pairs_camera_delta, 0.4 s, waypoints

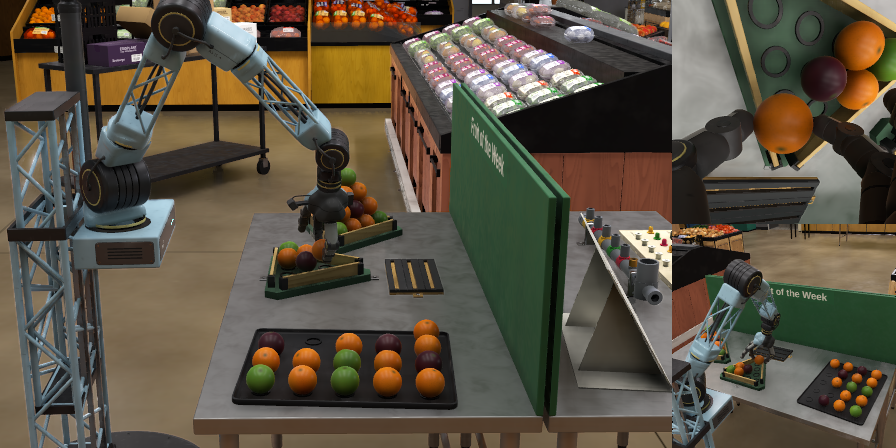R -32 55 2410, -9 83 56, -28 -56 78, 51, tips 0 -39 176, 30 95 176, 0 36 178, -30 95 176. Base. Camera 845, -1 -96 -28

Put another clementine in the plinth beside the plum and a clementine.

position x=+4 y=-3 z=+80 rotation rx=+1.3 ry=-4.1 rz=-0.7 grip=-15 thumb thumb_x=+0 thumb_y=+6 thumb_z=-1 index index_x=+0 index_y=+0 index_z=+0 middle middle_x=+0 middle_y=-9 middle_z=-2 ring ring_x=+0 ring_y=+0 ring_z=+0 | base forward=+0 left=+0 turn_left=+0.0
